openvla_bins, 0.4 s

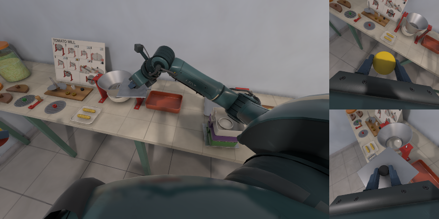R -130 -109 573, -60 21 77, 53 -61 58, 27. L -466 70 356, -9 -3 100, 99 -9 8, 56. Base. Head -29 47. Camera 613, 0 -68 -73

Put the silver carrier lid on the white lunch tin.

128 128 128 128 128 128 0 128 128 128 128 128 128 126 111 87 161 128 128
